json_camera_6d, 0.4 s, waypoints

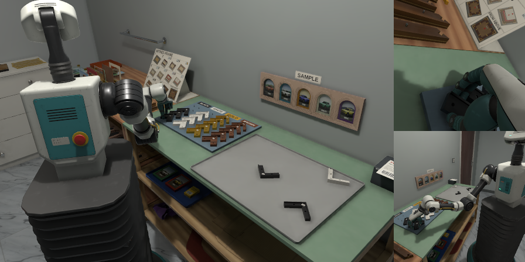R -187 -91 1719, 7 86 51, 10 -52 85, 26, tips 16 26 124, 24 67 125, 7 67 125, -10 43 56, -22 42 51. Base. Camera 754, -6 -88 -47
{"arm": {"position": [-0.187, -0.091, 1.719], "rotation": [-0.992, 0.009, 0.122, 0.100, -0.517, 0.850], "gripper": 0.026, "thumb": [0.016, 0.026, 0.124], "index": [0.024, 0.067, 0.125], "middle": [0.007, 0.067, 0.125], "ring": [-0.010, 0.043, 0.056], "little": [-0.022, 0.042, 0.051]}, "base": [0.000, 0.000, 0.000]}

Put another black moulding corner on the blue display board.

{"arm": {"position": [-0.187, -0.083, 1.722], "rotation": [-0.993, 0.005, 0.120, 0.100, -0.513, 0.853], "gripper": 0.012, "thumb": [0.019, 0.057, 0.112], "index": [0.022, 0.051, 0.120], "middle": [0.006, 0.052, 0.119], "ring": [-0.010, 0.043, 0.056], "little": [-0.021, 0.041, 0.051]}, "base": [0.000, 0.000, 0.000]}
